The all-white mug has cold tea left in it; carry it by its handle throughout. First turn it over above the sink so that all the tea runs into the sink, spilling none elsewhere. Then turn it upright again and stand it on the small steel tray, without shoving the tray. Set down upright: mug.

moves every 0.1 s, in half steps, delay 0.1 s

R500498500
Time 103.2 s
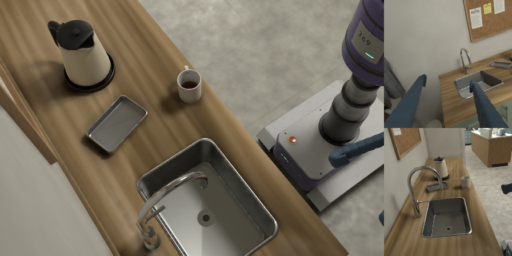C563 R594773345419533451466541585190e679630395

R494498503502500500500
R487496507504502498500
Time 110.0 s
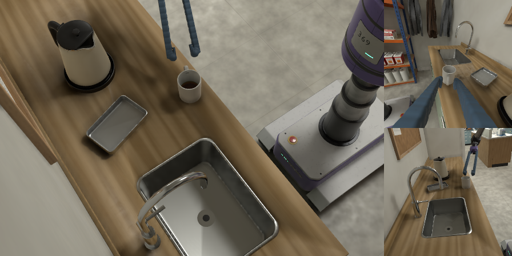C563 R482822479517559421402500479039e528674542

R509522467
R506514479
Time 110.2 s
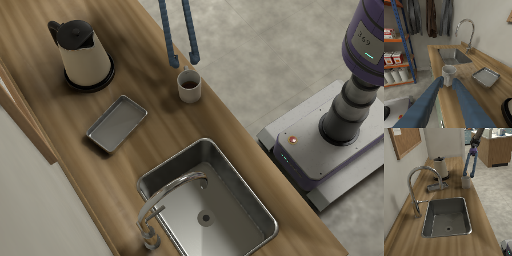C563 R483825475517559421402500479039e527675539

R505508487
hold
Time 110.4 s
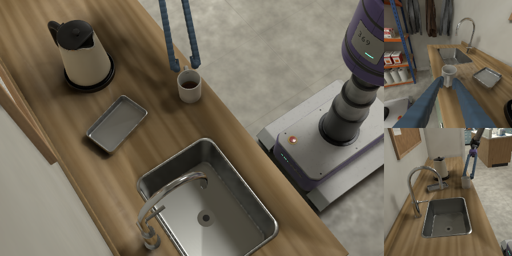C563 R483826473517559421402500479039e527676539

hold
hold
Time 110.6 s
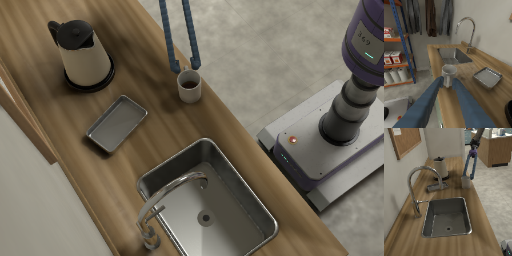C563 R483826473517559421402500479039e527676539

R500496500500500500461
hold
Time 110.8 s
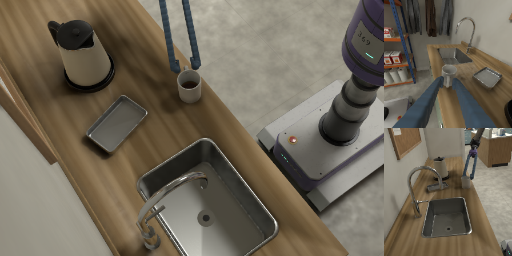C563 R483826473517559421402500479038e527676538

hold
hold
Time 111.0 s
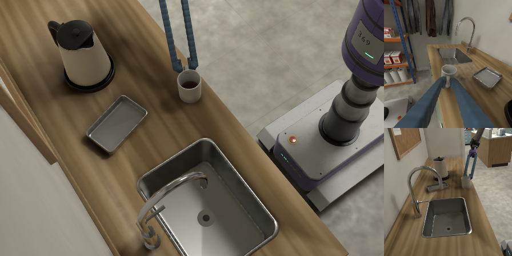C563 R483826473517559421402500479013e527676538

hold
hold
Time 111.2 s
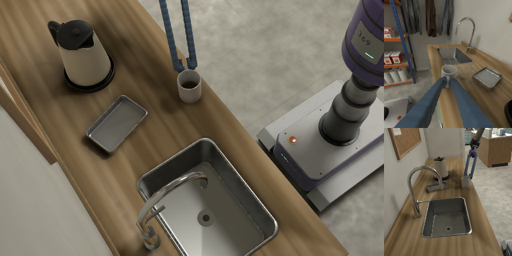C563 R483826473517559421402500479013e527676538

hold
hold
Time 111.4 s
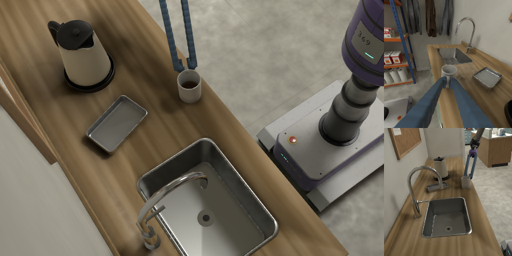C563 R483826473517559421402500479013e527676538

R502488502
R502476500
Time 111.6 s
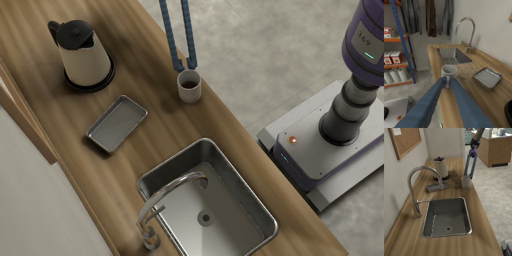C563 R483826473517559421402500480013e527675538

R504456496
R505444487
